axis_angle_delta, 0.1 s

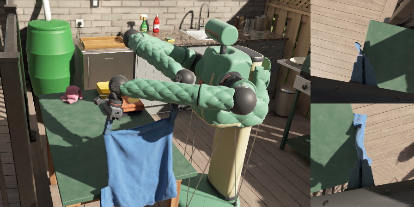R 571 362 1126, 29 11 -95, 0 99 12, 4. L 886 363 1127, 29 11 -95, 0 -99 -12, 3. Base. Camera 1232 1521 1856, -40 -81 -44, -91 41 7

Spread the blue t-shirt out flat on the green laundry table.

right position: 0.0 -3.2 -2.8; rotation: 0.81 0.59 0.00 2.7; gripper: 0.2
left position: 0.0 -3.2 -2.9; rotation: 0.80 0.59 0.14 2.7; gripper: 0.0
base: 0.0 0.0 0.0
